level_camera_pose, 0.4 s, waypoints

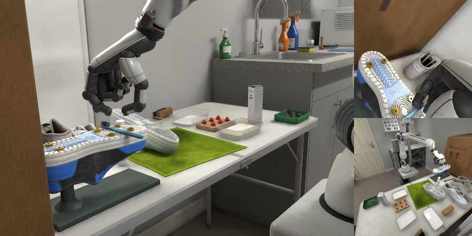R -138 182 757, 2 100 1, -96 1 27, 11, tips 25 44 154, 25 90 157, 9 62 105, -14 57 94, -30 56 84. Base. Camera 1072, -1 24 97, 100 3 0
R466546439502600501404501527011t500500500i500500500m500500500r500500500l500500500 B500500500

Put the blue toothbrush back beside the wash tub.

R464545441501600500401501484011l500500499
